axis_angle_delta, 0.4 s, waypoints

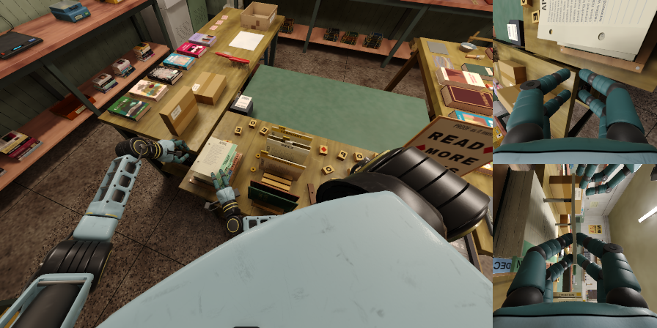R 436 -82 120, 99 -11 0, 0 0 100, 0, tips 18 -7 130, 19 6 131, -19 7 130, -19 -7 130. L 596 3 148, 27 -54 -80, -63 52 -57, 11, tips 19 13 131, 19 -14 131, -19 -14 131, -19 14 131. Base. Head -30 60. Camera 111 -33 739, 43 -25 -87, -50 -87 0

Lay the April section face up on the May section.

right position: 0.8 0.5 -0.3; rotation: -0.07 0.71 -0.70 1.1; thumb: 0.0 2.7 -1.8; index: 0.0 -3.9 -3.5; middle: 0.0 -3.8 -3.3; ring: 0.0 3.9 -3.3
left position: 0.0 0.0 0.0; rotation: 1.00 0.10 0.01 0.1; gripper: 1.1; thumb: 0.0 0.0 0.0; index: 0.0 0.0 0.0; middle: 0.0 0.0 0.0; ring: 0.0 0.0 0.0
base: 0.0 0.0 0.0
